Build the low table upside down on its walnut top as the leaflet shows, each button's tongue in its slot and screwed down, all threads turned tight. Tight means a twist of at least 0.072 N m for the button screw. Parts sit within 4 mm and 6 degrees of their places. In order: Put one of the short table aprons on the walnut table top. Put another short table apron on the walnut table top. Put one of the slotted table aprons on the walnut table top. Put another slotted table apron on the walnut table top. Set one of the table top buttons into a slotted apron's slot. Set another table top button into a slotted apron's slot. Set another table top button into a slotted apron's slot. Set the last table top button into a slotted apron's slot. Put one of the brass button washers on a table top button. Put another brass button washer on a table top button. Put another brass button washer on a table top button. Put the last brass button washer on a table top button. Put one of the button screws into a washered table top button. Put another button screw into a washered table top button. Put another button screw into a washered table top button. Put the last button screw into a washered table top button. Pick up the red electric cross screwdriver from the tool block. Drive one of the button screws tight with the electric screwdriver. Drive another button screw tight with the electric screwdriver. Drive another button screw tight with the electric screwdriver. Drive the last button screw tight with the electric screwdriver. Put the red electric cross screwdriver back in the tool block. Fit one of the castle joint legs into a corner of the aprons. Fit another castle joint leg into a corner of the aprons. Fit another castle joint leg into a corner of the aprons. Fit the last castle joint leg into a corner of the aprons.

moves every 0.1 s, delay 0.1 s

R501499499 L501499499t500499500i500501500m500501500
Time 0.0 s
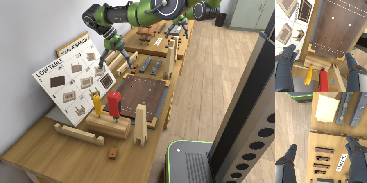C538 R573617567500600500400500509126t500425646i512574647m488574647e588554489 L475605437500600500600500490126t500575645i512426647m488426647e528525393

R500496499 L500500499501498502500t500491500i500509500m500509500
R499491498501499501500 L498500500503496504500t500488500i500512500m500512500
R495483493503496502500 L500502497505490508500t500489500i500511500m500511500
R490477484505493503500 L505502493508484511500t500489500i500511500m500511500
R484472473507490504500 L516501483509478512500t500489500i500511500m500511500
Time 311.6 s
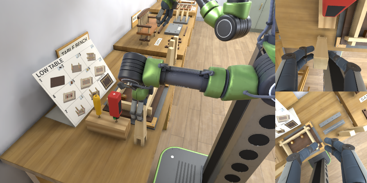C538 R533573498476595520570503571016t500483646i512517647m488516647e596557430 L504619371499600497536503593036t500527646i512474646m488475647e580554332

Lt500494500i500505500m500505500
Lt500499500i500505500m500505500
Lt500495498i500503499m500503499
Lt500488495i500508497m500508497
Lt500480492i500513495m500513495
L501499500t500481492i500514495m500515495
L501497500
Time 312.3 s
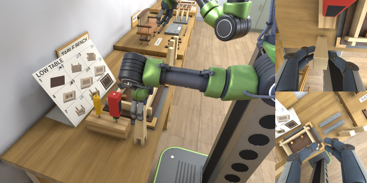C538 R533573498476595520570503571016t500483646i512517647m488516647e596557430 L504619371499600497536503593026t500521645i512478646m488478646e580554332

L501492501t500482493
L500487502i500515495
L500478509
L499466520
L497456534
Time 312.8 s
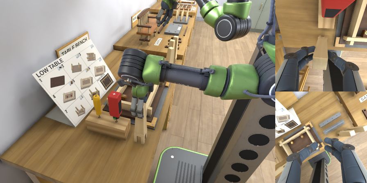C538 R533573498476595520570503571016t500483646i512517647m488516647e596557430 L504615372499600497536503593026t500521644i512478646m488478646e580554331

L495452546500499500500
L489457554
L479467558500498500500
L467479559
L456490558500498500500
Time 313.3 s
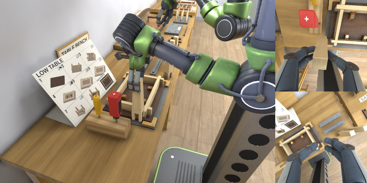C538 R534573498476595520570503571016t500483646i512517647m488516647e596557430 L500598391499600497535504594026t500521644i512478646m488478646e566557331

L448497556
L444501554
L446503550501499501500
L452506543
L464508531
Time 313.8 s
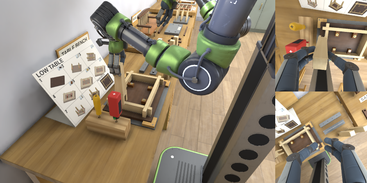C538 R533574498476595520570503571016t500483646i512517647m488516647e596557430 L479597415499600496533504594026t500521644i512478646m488478646e541557349

L478510518
L490508508
L497505502
hold
hold
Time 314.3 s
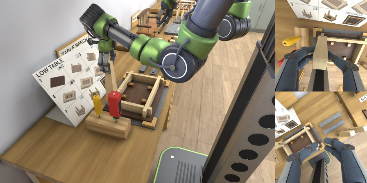C538 R533573498476595520570503571016t500483646i512517647m488516647e596557430 L469600424499600496533504594026t500521644i512478646m488478646e531555356

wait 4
Lt500483494m500516495
hold
hold
L500499499499500500500
L500499500498501500500
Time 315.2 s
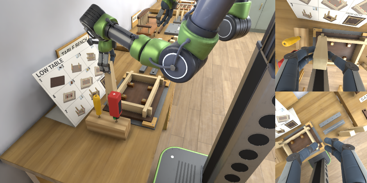C538 R533573498476595520570503571016t500483646i512517647m488516647e596557430 L469601424499600497533504594026t500521645i512478646m488479646e532555356

L500500501498501500500
L501503501
L501505500499500500500
L501505499
L501505499
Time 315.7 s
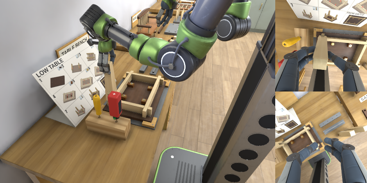C538 R533574498476595520570503571016t500483646i512517647m488516647e596557430 L468602424499600494534506594026t500521645i512478646m488479646e531554357

L501506499
L501506499
L501506499
L501505499
L501506499
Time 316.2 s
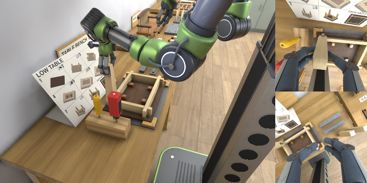C538 R533573498476595520570503571016t500483646i512517647m488516647e596557430 L468604424499600494534506594026t500521645i512478646m488479646e531554357

L501506499
L501506499
L501505499
L501505499
L501506499
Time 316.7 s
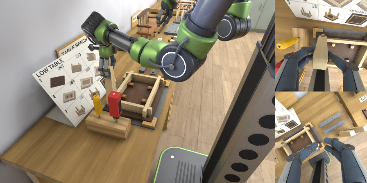C538 R533573498476595520570503571016t500483646i512517647m488516647e596557430 L469607424499600494534506594026t500521645i512478646m488479646e531554357

L501506499
L501506499
L500505499
L500506500
L500506500
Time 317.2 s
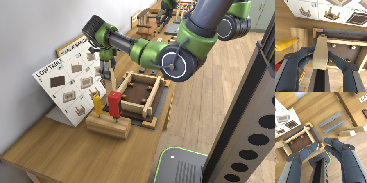C538 R533573498476595520570503571016t500483646i512517647m488516647e596557430 L469610424499600494534506594026t500521645i512478646m488479646e531554357

L501506499
L501505499
L501504499
hold
L501501499
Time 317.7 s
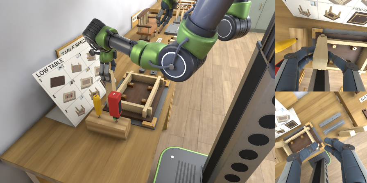C538 R533573498476595520570503571016t500483646i512517647m488516647e596557430 L468613424499600494534506594026t500521645i512478646m488479646e531554357

hold
L500499499
L501499499t500484495m500516494
hold
hold
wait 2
